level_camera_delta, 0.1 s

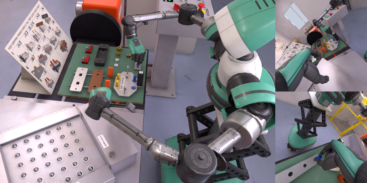R 69 887 1056, 0 100 0, 54 0 -84, 1, tips 15 35 124, 16 58 125, 6 44 70, -10 40 61, -21 40 56. L -67 772 637, -1 98 21, 2 21 -98, 67, tips 15 -6 125, 24 -88 126, 6 -88 125, -10 -40 66, -21 -39 59. Base. Camera 951, 5 73 68, 100 -7 0

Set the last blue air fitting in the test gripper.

R500461499500500500499t501513496i502488496m500500497r500500498l500500499 L500500500500500500501t500500500i500500500m500500500r500500500l500500499 B500500500
